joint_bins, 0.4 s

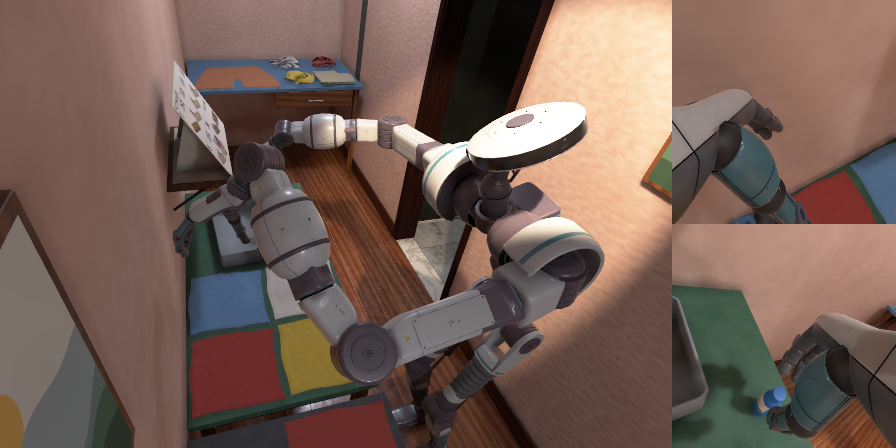R joints 3 81 13 74 64 -51 37, 572 -914 129, 1 3 -100, 69 -73 -1, 46, tips 22 25 153, 30 91 154, 6 91 154. L joints 101 9 -53 89 41 -108 56, 785 -101 446, 0 0 -100, -100 0 0, 119, tips 22 14 152, 30 -130 154, 6 -130 154. Torso joints 496. Base. Camera 758 682 1110, -26 -74 -62, -96 28 7

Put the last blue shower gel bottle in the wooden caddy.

171 125 76 117 121 138 130 100 128 128 128 128 128 128 128 128 128 128 128 128 127 128 128 128 255 128 128 128 128 128 128 128 128 128 128 128 128 128
